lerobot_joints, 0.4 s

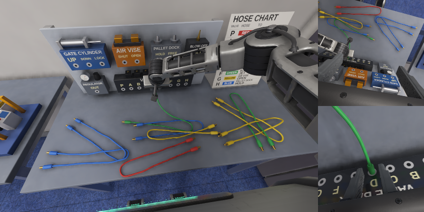R joints 87 14 -114 79 60 -56 80, 573 -47 78, 49 1 -87, -1 100 0, 30. L joints 153 17 -123 78 -32 99 -133, 393 94 504, 0 0 -100, 0 100 0, 110. Torso joints 467. Base. Head -7 52. Camera 115 -9 513, 61 -8 -79, -12 -99 0
{"right_j1.pos": 87.3, "right_j2.pos": 14.3, "right_j3.pos": -113.7, "right_j4.pos": 79.3, "right_j5.pos": 59.9, "right_j6.pos": -56.3, "right_j7.pos": 80.4, "right_grip.pos": 28, "left_j1.pos": 152.7, "left_j2.pos": 17.0, "left_j3.pos": -122.8, "left_j4.pos": 77.7, "left_j5.pos": -32.2, "left_j6.pos": 98.7, "left_j7.pos": -132.9, "left_grip.pos": 100, "t1.pos": 466.5, "forward.pos": 0.0, "left.pos": 0.0, "turn_left.pos": 0.0, "pan.pos": -7.0, "tilt.pos": 52.0}

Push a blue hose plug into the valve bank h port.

{"right_j1.pos": 91.7, "right_j2.pos": 22.0, "right_j3.pos": -116.2, "right_j4.pos": 99.8, "right_j5.pos": 55.0, "right_j6.pos": -52.9, "right_j7.pos": 76.4, "right_grip.pos": 28, "left_j1.pos": 152.6, "left_j2.pos": 17.1, "left_j3.pos": -122.9, "left_j4.pos": 78.1, "left_j5.pos": -32.3, "left_j6.pos": 98.3, "left_j7.pos": -132.8, "left_grip.pos": 100, "t1.pos": 468.5, "forward.pos": 0.2, "left.pos": 0.0, "turn_left.pos": 0.0, "pan.pos": -7.0, "tilt.pos": 51.8}
